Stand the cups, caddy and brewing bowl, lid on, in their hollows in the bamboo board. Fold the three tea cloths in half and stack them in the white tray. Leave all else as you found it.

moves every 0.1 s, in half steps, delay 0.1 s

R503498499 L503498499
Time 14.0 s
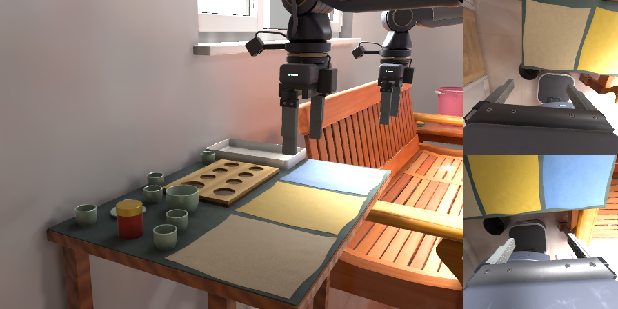C515 R594550514500600500547500588110e670480504 L530544426500600500547500588110e590481376

B503498500
B512493500
B524485500
B536478500
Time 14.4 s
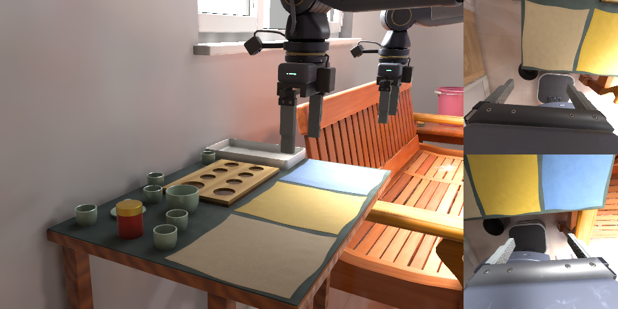C515 R591549518500600500547500588110e668480509 L527543430500600500547500588110e587481381

B544473500
B550469500
R500500500 B553467500
B552467500
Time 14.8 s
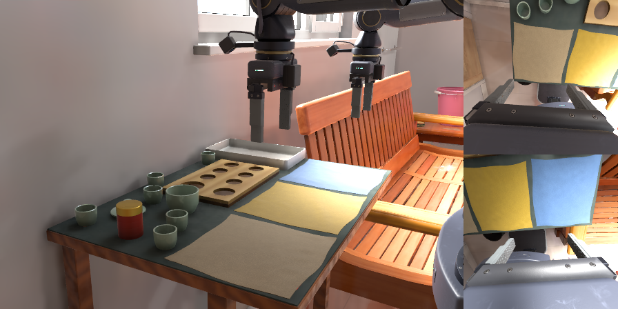C515 R579550539500600500547500588110e656480529 L515544452500600500547500588110e575481401

B549469499
B545472499
B536478500
B526484500
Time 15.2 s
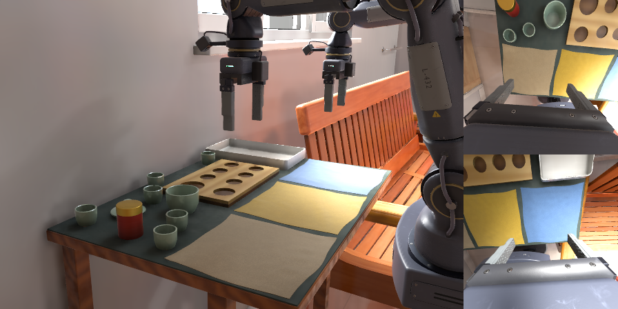C515 R568550559500600500547500588110e645480549 L504544472500600500547500588110e564481421

B513492500
hold
hold
L499500497
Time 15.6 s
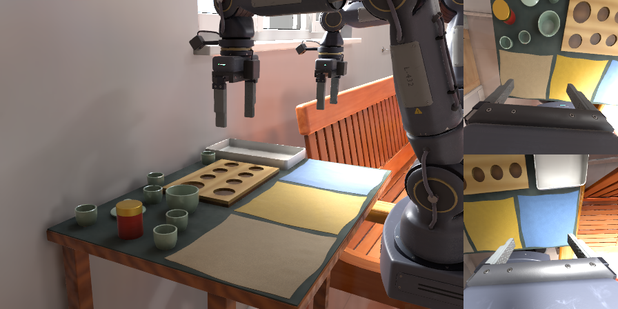C515 R566549561500600500547500588110e643480552 L503543474500600500547500588110e562481424

hold
hold
hold
hold
R495502502
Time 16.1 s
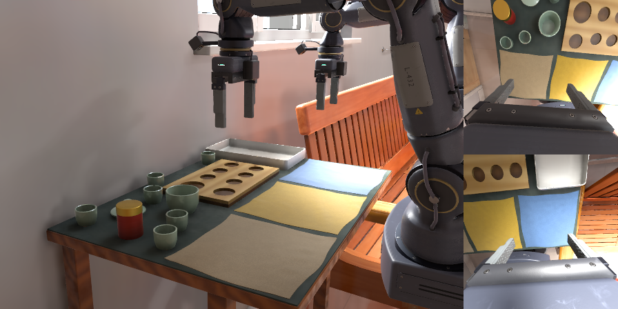C515 R566550562500600500547500588110e643480552 L502544474500600500547500588110e562481424

R483506507501500503495
R464514513504500506500
R448522518505500507489
R432528524506500510500
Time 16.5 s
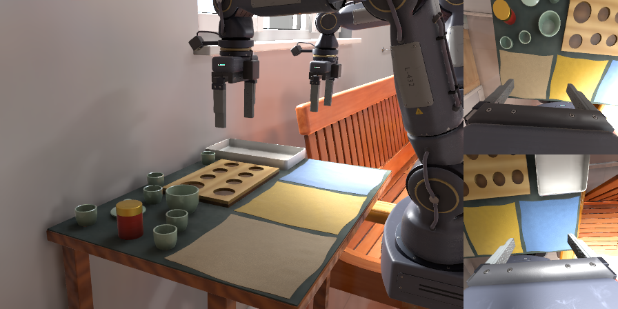C515 R559553564497600502547500588108e637480553 L502544474500600500547500588110e562481424

R420532529505500512486
R415534531507500513500
R412536532507500513494
R409536533506500514500
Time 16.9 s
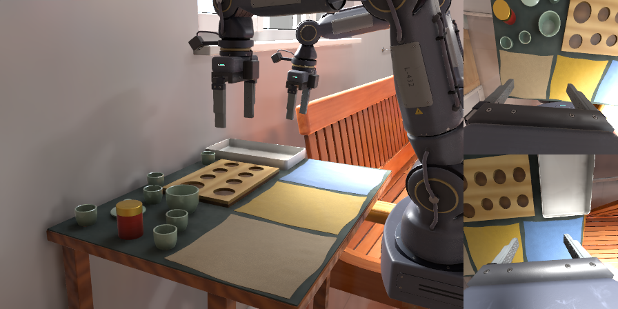C515 R541560571490599506547500588088e623484557 L502544474500600500547500588110e562481424

R409536534506500514494
R412534532507500513500
R409534533509500513494
R409534533508500515500
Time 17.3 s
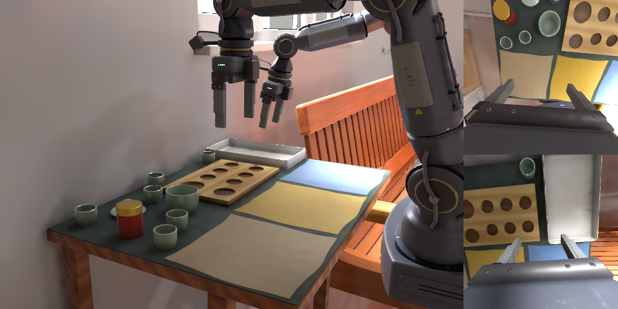C515 R522568578481598511547500588076e608490559 L502544474500600500547500588110e562481424

R409534533506500514495
R411536533507500513500
R411536533509500513494
R411534533508500515500
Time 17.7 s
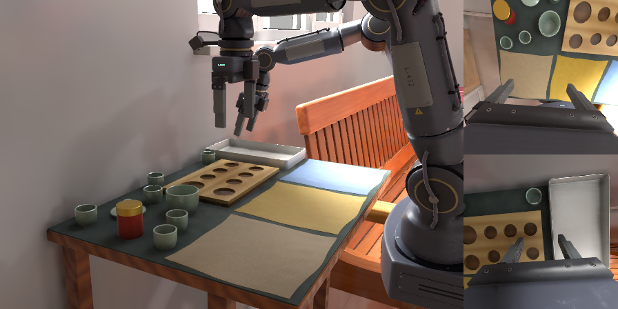C515 R503576584472595515547500588065e594501561 L502544474500600500547500588110e562481424

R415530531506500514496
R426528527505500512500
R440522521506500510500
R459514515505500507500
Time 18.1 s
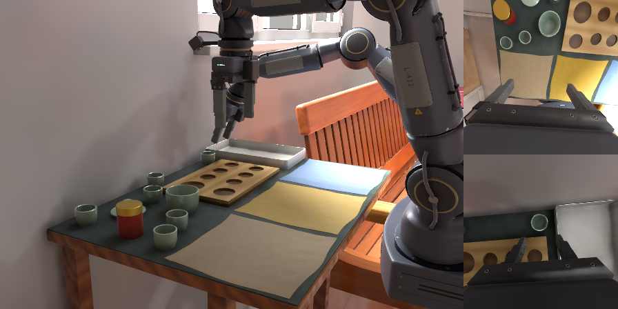C515 R487582590465592519548500588061e582512561 L502544474500600500547500588110e562481424

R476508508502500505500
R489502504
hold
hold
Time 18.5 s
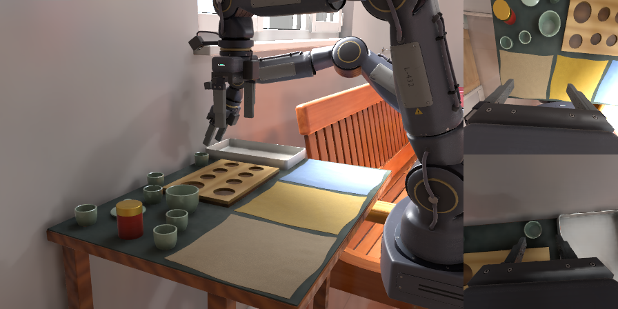C515 R483583592463591520547500588061e580516561 L502544474500600500547500588110e562481424

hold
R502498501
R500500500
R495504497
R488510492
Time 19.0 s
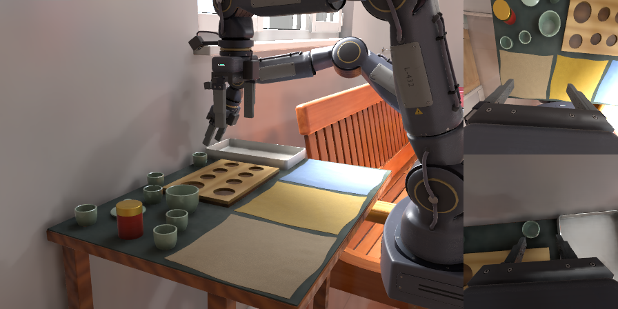C515 R483584591463591520548500588061e579516561 L502544474500600500547500588110e562481424

R480520487502500501500
R471526486
R472528488
R478530495
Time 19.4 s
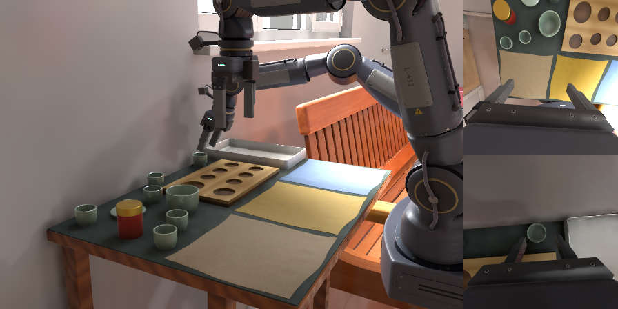C515 R477589589463591520548500588061e574522559 L502544474500600500547500588110e562481424

R484530501
R488528505
R493522505
R494518504
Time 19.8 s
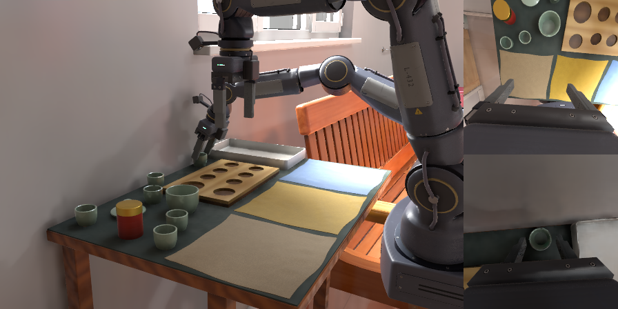C515 R474595590463590520548500588061e571529558 L502544474500600500547500588110e562481424

R497510501
hold
hold
hold
hold
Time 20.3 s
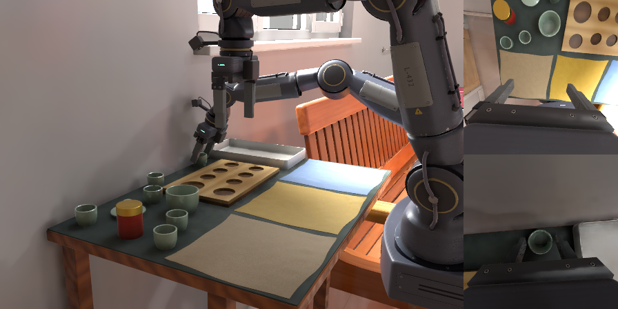C515 R473597590463590520548500588061e570530558 L502544474500600500547500588110e562481424

hold
R503496499
hold
hold
hold
R503498499500500500495
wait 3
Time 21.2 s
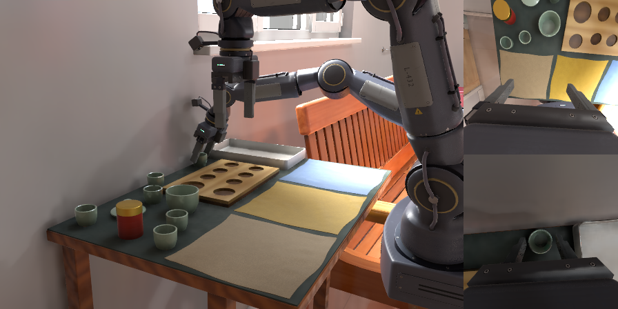C515 R473596590463590520548500588058e570530558 L502544474500600500547500588110e562481424

R502498501500500500495
hold
R503498499500500500495
hold
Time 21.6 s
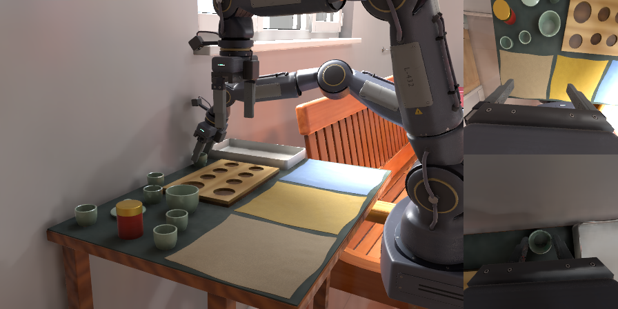C515 R473596590463591520548500588047e570530558 L502544474500600500547500588110e562481424

R503498499500500500495
hold
hold
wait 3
R503490499
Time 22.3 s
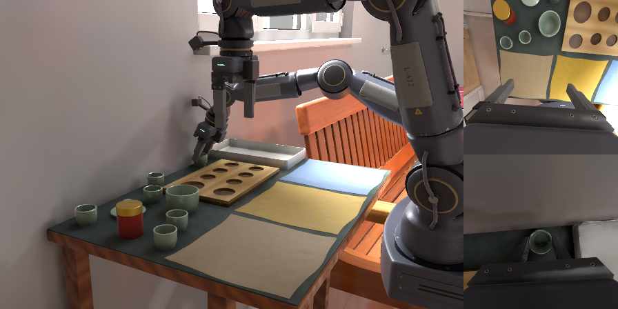C515 R473596590463591520548500588046e570530558 L502544474500600500547500588110e562481424

R505478498
R505460498
R509450496
R523452489
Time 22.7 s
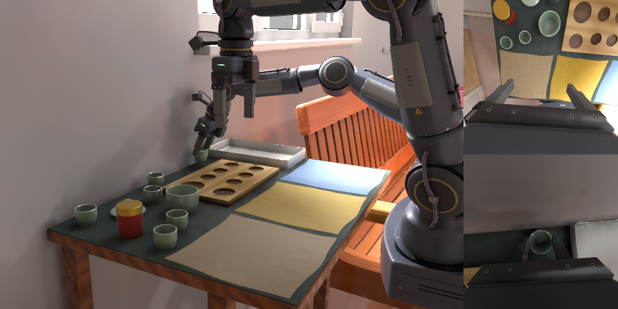C515 R474590589463591520547500588046e572527558 L502544474500600500547500588110e562481424

R540460482
R556476474
R565490468
R568498467e554436505
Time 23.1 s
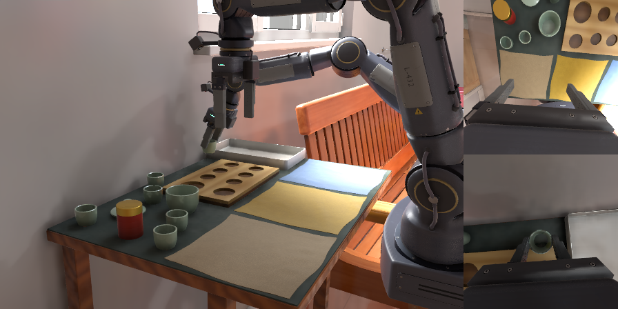C515 R484584585462590521548500588046e581512558 L502544474500600500547500588110e562481424

R570500468
R562508471
R548518475
R530522486
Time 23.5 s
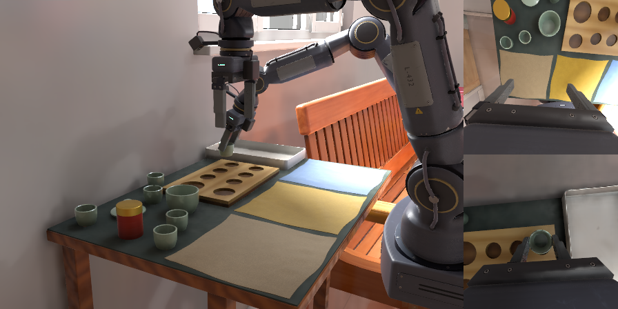C515 R497586579463590521548500588046e590502558 L502544474500600500547500588110e562481424

R512520495
R503512499
hold
hold
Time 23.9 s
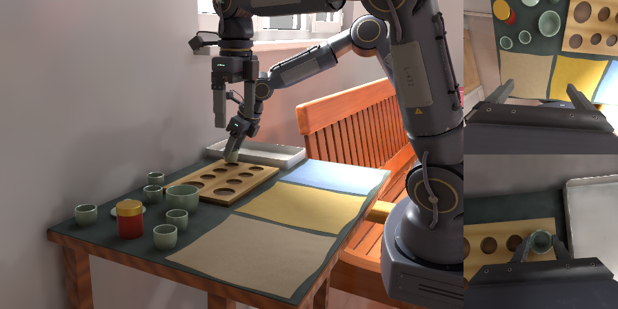C515 R498589578463591520548500588046e590502557 L502544474500600500547500588110e562481424

hold
R503500499
R503504499
R503506499
R500508500
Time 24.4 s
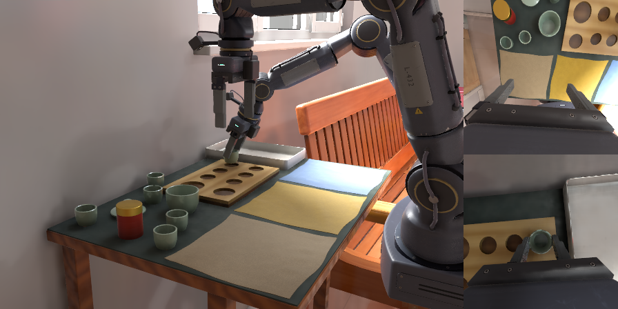C515 R498590578463591520548500588046e590502557 L502544474500600500547500588110e562481424

R500508500
R503506499
R503506499
R503506499
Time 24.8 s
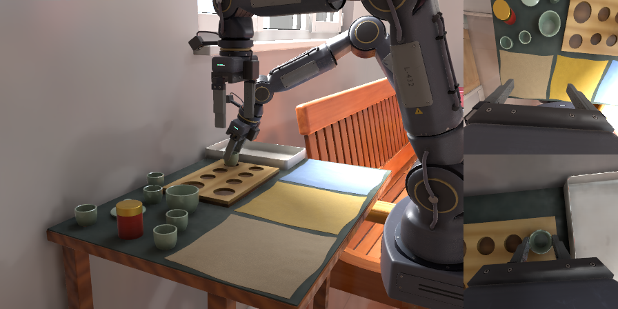C515 R498592578463591520548500588046e589502557 L502544474500600500547500588110e562481424

R502506501
R502506501
R503506499
R501506498
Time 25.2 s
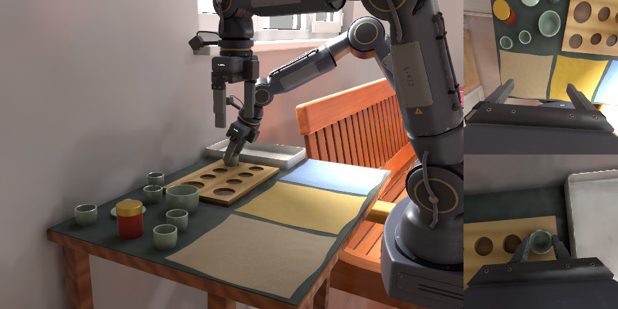C515 R498594578463591520548500588046e589503558 L502544474500600500547500588110e562481424

R501504498
R501506498
R503498499
hold
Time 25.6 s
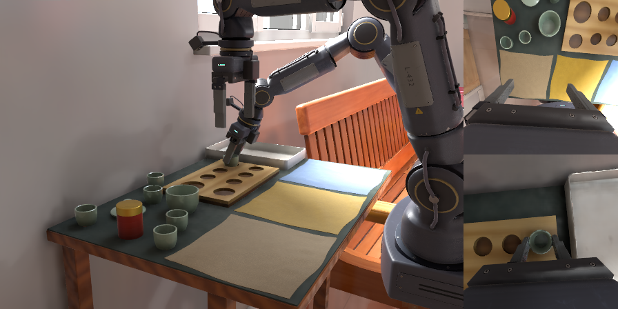C515 R498594578463590521547499588046e588503557 L502544474500600500547500588110e562481424

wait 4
R501498498500500500512
hold
hold
hold
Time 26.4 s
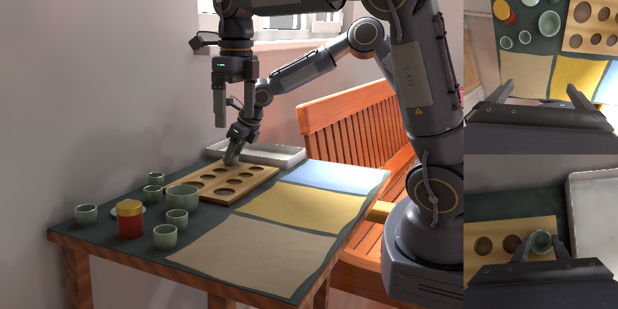C515 R498594578463591520548500588046e588503557 L502544474500600500547500588110e562481424

R502498501
hold
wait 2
R505490498 L497502505
R509482496499498502500 L492506512501500503496
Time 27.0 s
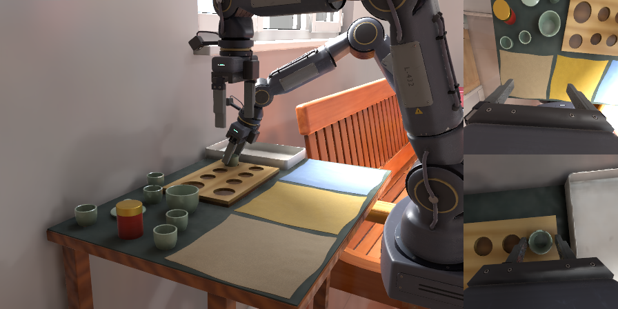C515 R498594578463591520548500588058e589503557 L502544474500600500547500588110e562481424

R513466493 L485514521502502505500
R518456491498500499500 L478520529504502506492
R526446493 L469526538505502507500
R536448496498502499500 L462528544504502509494
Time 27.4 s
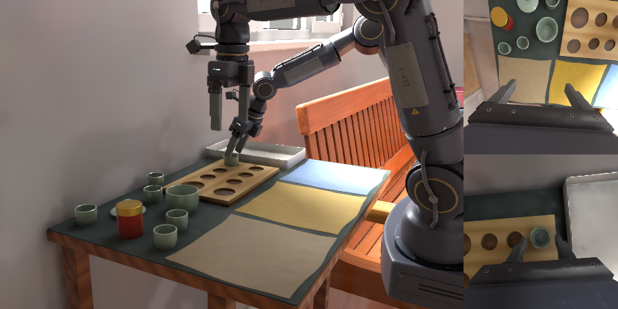C515 R501586576463591519547500588058e594498557 L498547480497600502548500588102e558482428

R559452503499506497500 L454536555505504512500
R579460513498508495500 L448542563507504513494
R590464521496510494500 L445544569509504513500
R596468524496510494500 L442546569509504513494
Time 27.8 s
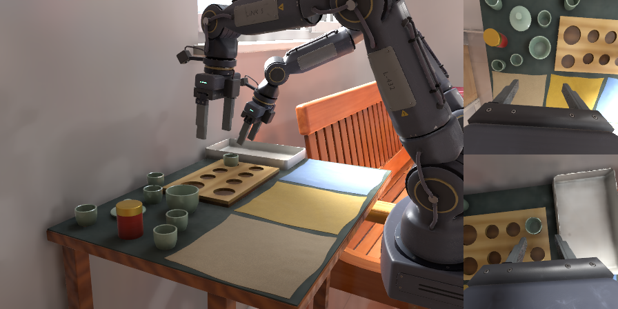C515 R514577578465592520551500586058e607490557 L487555491489599506550500586090e550487436

R598470523496510494500 L441546571508504515500
R597470520495510493500 L441546571508504515494
R596468522495512493500 L441546571511504514500
R596468522496512494500 L442546569511506514494
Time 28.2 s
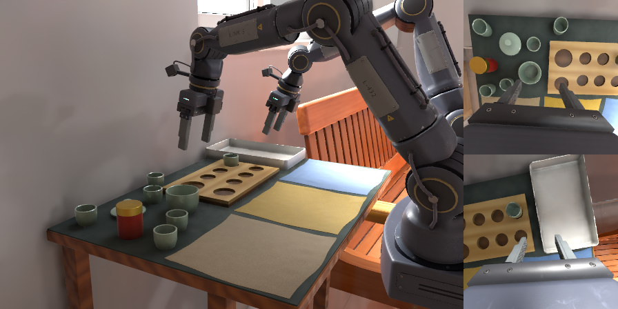C515 R534571583471594519557501582058e624483557 L475565507480597512553500585078e541494447

R596468522496510494500 L442544569509506513500
R595470521496510494500 L442544569509504513495
R595470521495510493500 L442544569511504514500
R589472518494510495500 L445542564509504513496
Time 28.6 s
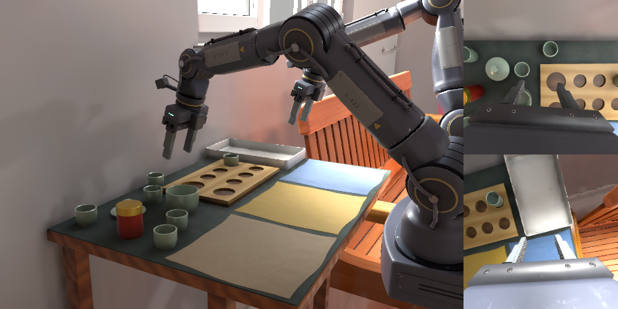C515 R554564587476595519563500578058e640480554 L463575522472594519556500583067e533505458

R579474517496508496500 L451536556507504513500
R564478515497508496500 L460530547506502510500
R543486508 L474518529505500507500
R527492505499502497500 L485510517504500504500
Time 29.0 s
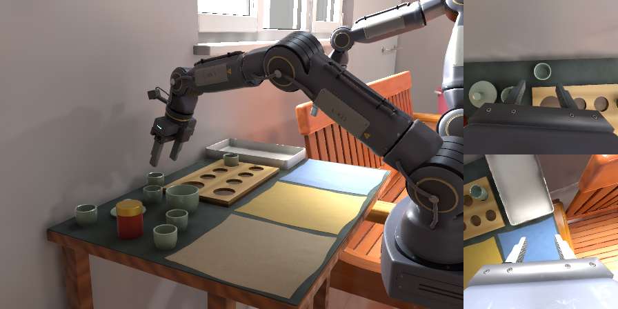C515 R569560591480596517568501574058e650479550 L453583533466591524557500582063e529515466

hold
R504496500 L499500502
L501498498
hold
hold
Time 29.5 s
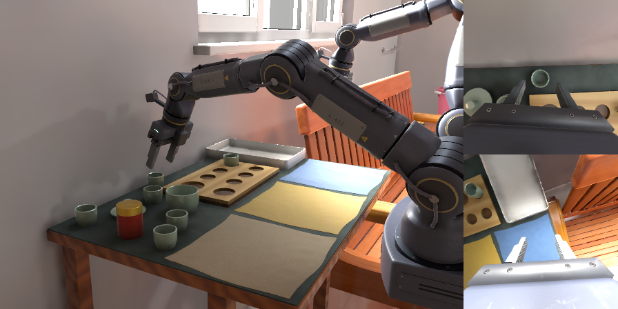C515 R571559592481597517568501573058e651479550 L452584534465590525558500582063e529516467

hold
R499500497 L502496496
hold
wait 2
L500506500
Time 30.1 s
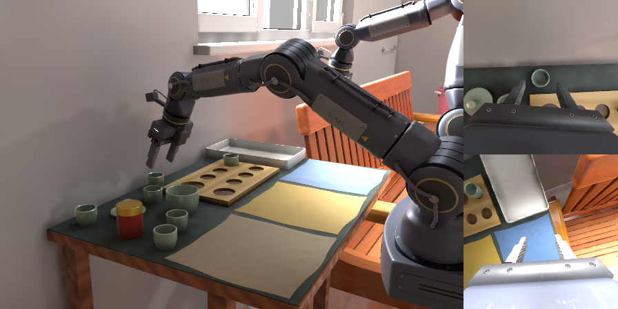C515 R571559592481597517568501573058e651479550 L452583534465590525558500582063e529516466

L497514501499502502500
R501498498 L494524504
L492530507
L492532507
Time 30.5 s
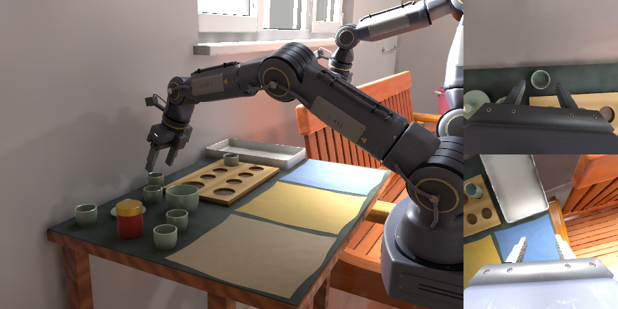C515 R571559592481597517568501573058e651479550 L450588535464590525558501581063e527519468

L490530506
L491526504
L493524505
L493520505
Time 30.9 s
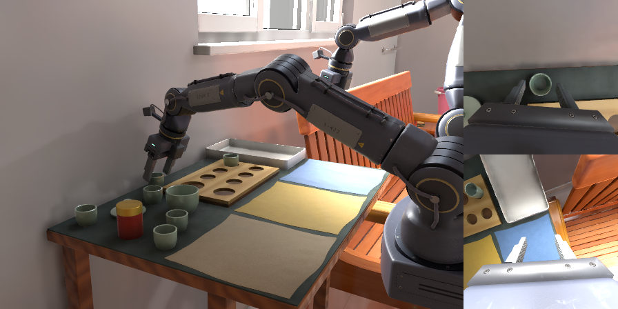C515 R571559592481597517568501573058e651479550 L448594537464590525558501581063e526524470

L496514504
L497508501
hold
L501498498
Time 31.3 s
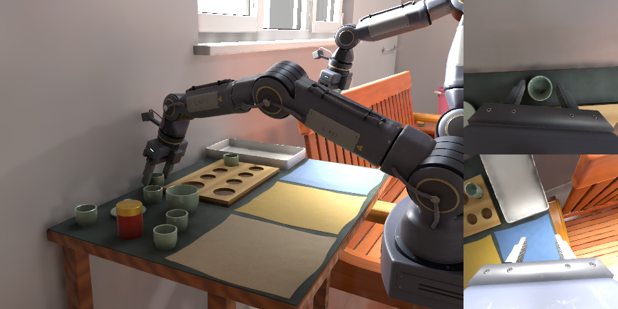C515 R571559592481597517568501573058e651479550 L447597537464590525558501581063e525527471

hold
L503498499502500501495
hold
L501498498
hold
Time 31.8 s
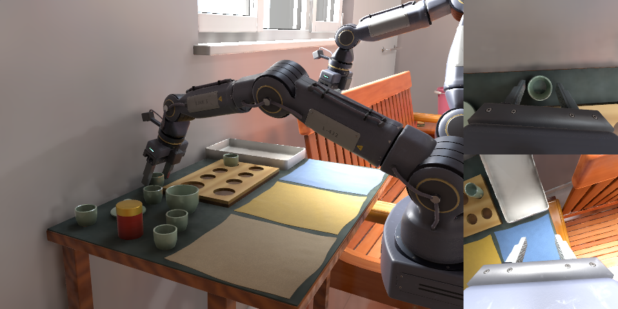C515 R571559592481597517568501573058e651479550 L447597538464590526558500581063e525526471

hold
L501498498500500500495
hold
L501498498500500500495
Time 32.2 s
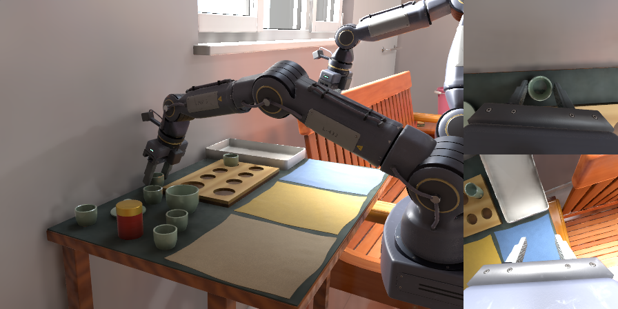C515 R571559592481597517568501573058e651479550 L447597538464590526558500581053e525526471

hold
L503498499500500500495
hold
hold
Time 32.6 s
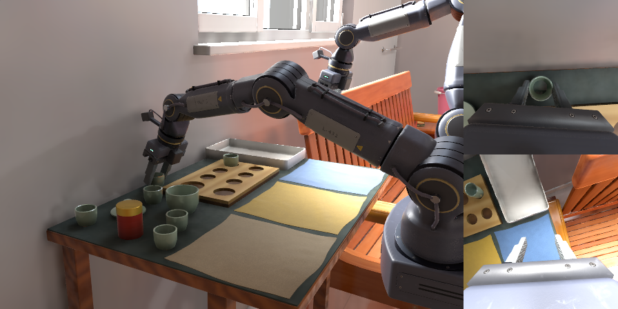C515 R571559592481597517568501573058e651479550 L447597538464590525558500581046e525526471

L501498498500500500495
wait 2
L501490498
L502480496
L504464497
L507454499
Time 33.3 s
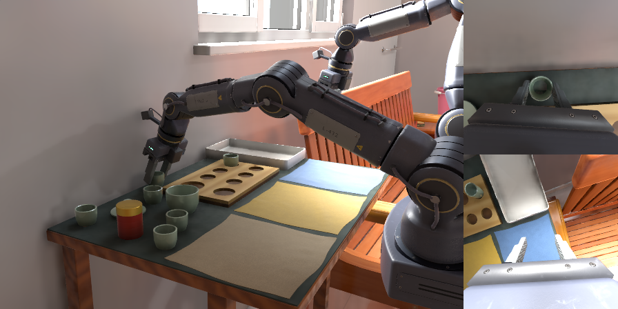C515 R571559592481597517568501573058e651479550 L447594537464590525558500581046e526525471

L515448505
L526452511
L545464523
L562484533
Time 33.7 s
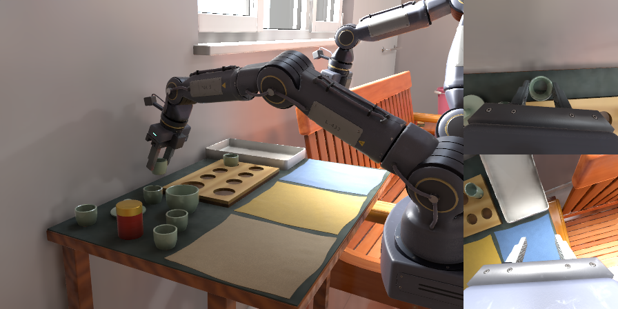C515 R571559592481597517568501573058e651479550 L451584539464590526558500581046e529519471

L570494540
L570496540500502500500
L573498542
L571498541
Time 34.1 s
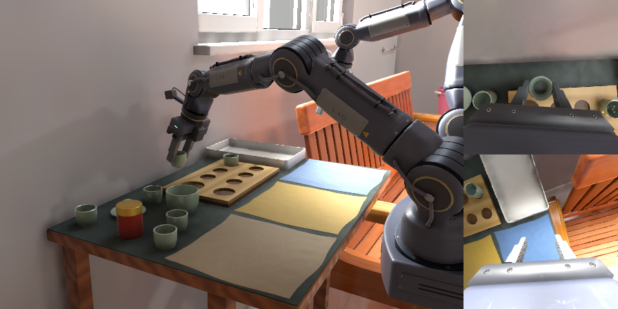C515 R571559592481597517568501573058e651479550 L465583548464590526559500581046e536512474

L572496543501502498500
L571498541
L570500540500502500500
L564504537
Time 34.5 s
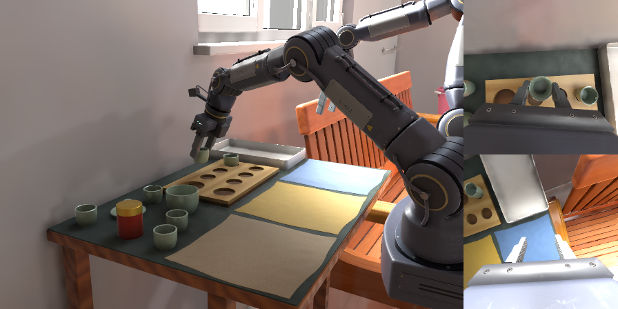C515 R571559592481597517568501573058e651479550 L480583557465590526560500580046e543508479

L548518529500502500500
L531530518
L516532508
L505520503e492510503
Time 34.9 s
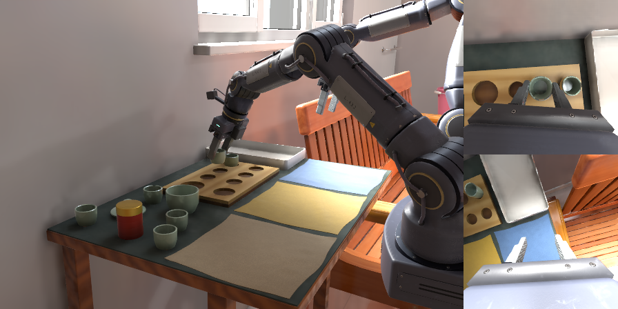C515 R571559592481597517568501573058e651479550 L489588563465590526560500580046e546509483

L501510498
hold
hold
hold
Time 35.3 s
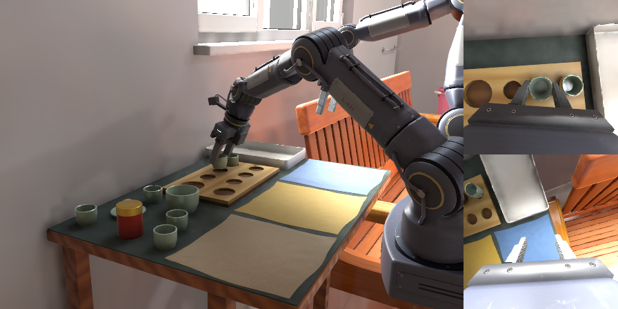C515 R571559592481597517568501573058e651479550 L489590563465590527561500580046e545510483

L501500498
L501502498
L501506498
L501508498
L501508498
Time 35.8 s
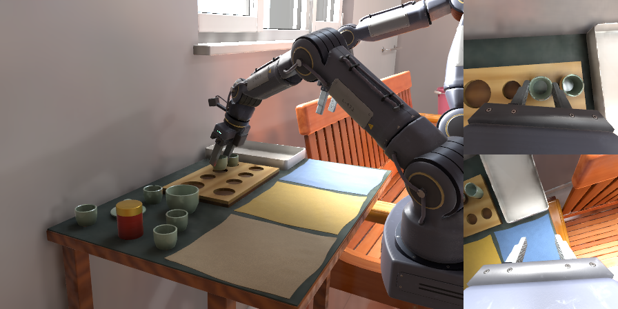C515 R571559592481597517568501573058e651479550 L489592563465590527561500580046e545510483

L501506498
L502506496
L502506496
L501506498
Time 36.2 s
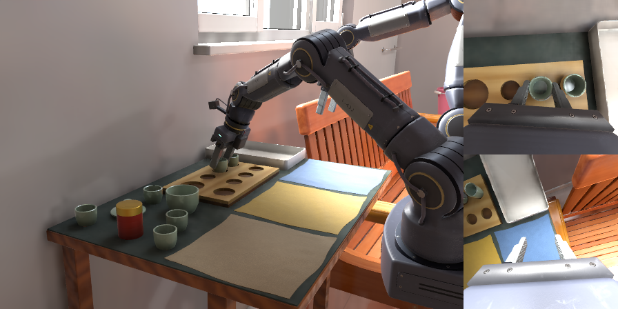C515 R571559592481597517568501573058e651479550 L490593563465590527560500580046e545511484

L501506498
L501506498
L501506498
hold
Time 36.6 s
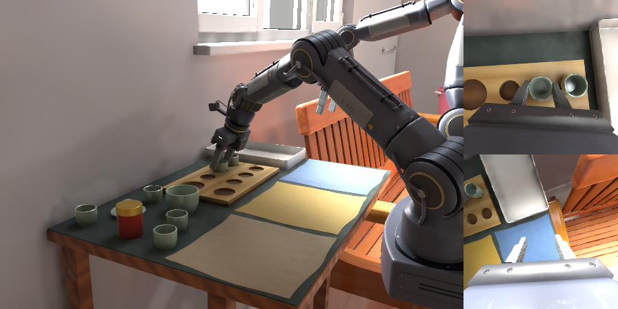C515 R571559592481597517568501573058e651479550 L490594563465590527560500580046e545511484

L501498498
hold
hold
hold
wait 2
